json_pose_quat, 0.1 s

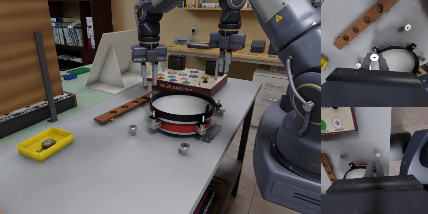R 339 -154 172, -1 0 -100, -100 0 1, 8. L 545 14 135, 0 0 -100, -72 -70 0, 23. Base. Camera 142 644 369, 45 -80 -40, -87 -50 1
{"right": {"position": [0.339, -0.154, 0.172], "rotation": [0.003, 0.707, -0.707, -0.002], "gripper": 0.008}, "left": {"position": [0.545, 0.014, 0.135], "rotation": [0.003, 0.921, -0.390, 0.000], "gripper": 0.023}, "base": [0.000, 0.000, 0.000]}

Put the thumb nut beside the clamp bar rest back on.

{"right": {"rotation": [0.004, 0.707, -0.707, -0.002], "gripper": 0.009}, "left": {"position": [0.543, 0.011, 0.130], "rotation": [0.003, 0.935, -0.354, -0.001], "gripper": 0.014}}
